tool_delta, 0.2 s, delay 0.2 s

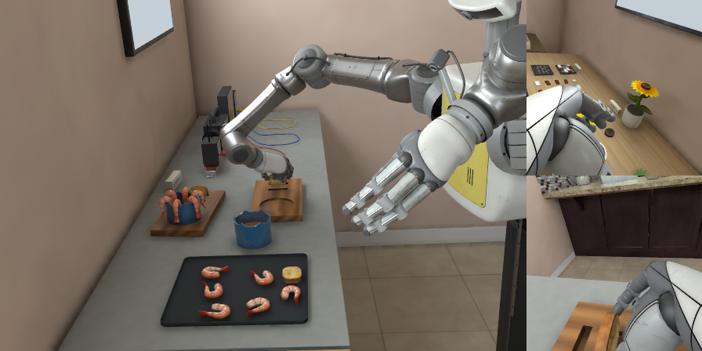R 1 685 1783, 4 76 65, 99 3 -10, 36, tips 12 13 134, 17 82 135, 7 47 71, -11 45 63. L 118 309 721, -70 65 29, 37 -3 93, 104, tips 9 10 133, 25 -112 135, 6 -113 135, -11 -113 131. Camera 756, -3 36 93, 100 7 0

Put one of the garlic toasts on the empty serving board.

R487498514500502500485t499506499i500494499m500500500r500500500 L500500500
